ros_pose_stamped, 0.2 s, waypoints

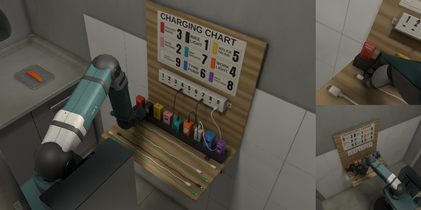R 245 -565 866, 32 -21 -92, -7 -98 20, 0, tips 15 40 124, 16 56 126, 6 43 74. Base. Camera -515 266 1989, 45 -59 -67, -80 -60 0
pose: {position: {x: 0.2448, y: -0.5645, z: 0.8663}, orientation: {x: 0.981, y: -0.019, z: 0.164, w: 0.105}}
gripper: {position: 0.0000}
thumb: {thumb_x: 0.0149, thumb_y: 0.0401, thumb_z: 0.1241}
index: {index_x: 0.0162, index_y: 0.0556, index_z: 0.1260}
middle: {middle_x: 0.0057, middle_y: 0.0432, middle_z: 0.0737}
base: {forward: 0.0000, left: 0.0000, turn_left: 0.000}

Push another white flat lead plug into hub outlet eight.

pose: {position: {x: 0.2660, y: -0.5618, z: 0.8632}, orientation: {x: 0.982, y: -0.019, z: 0.170, w: 0.083}}
thumb: {thumb_x: 0.0152, thumb_y: 0.0382, thumb_z: 0.1247}
index: {index_x: 0.0162, index_y: 0.0554, index_z: 0.1260}
middle: {middle_x: 0.0057, middle_y: 0.0432, middle_z: 0.0738}
